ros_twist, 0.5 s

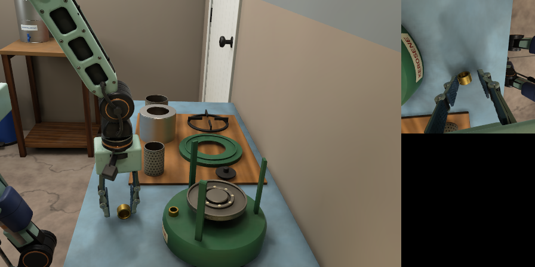R 415 -104 37, -2 11 -99, -98 -18 0, 49. Base. Camera 497 -784 568, 13 89 -44, 99 -11 7

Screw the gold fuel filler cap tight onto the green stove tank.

twist: {linear: {x: -0.005, y: 0.014, z: -0.003}, angular: {x: -0.68, y: -0.12, z: 0.00}}
gripper: {position: 0.049}
cmd_vel: {linear: {x: 0.000, y: 0.000}, angular: {z: 0.000}}
